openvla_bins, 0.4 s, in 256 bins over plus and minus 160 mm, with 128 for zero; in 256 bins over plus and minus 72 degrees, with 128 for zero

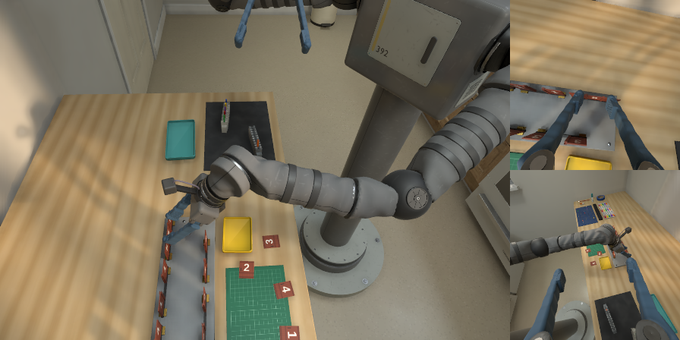R 36 -260 663, -7 100 -2, -100 -7 -3, 124. L -193 133 757, -63 53 57, -7 -77 63, 46. Camera 749, 4 -64 -77

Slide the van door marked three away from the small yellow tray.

128 128 128 128 128 128 255 151 115 113 125 138 129 85
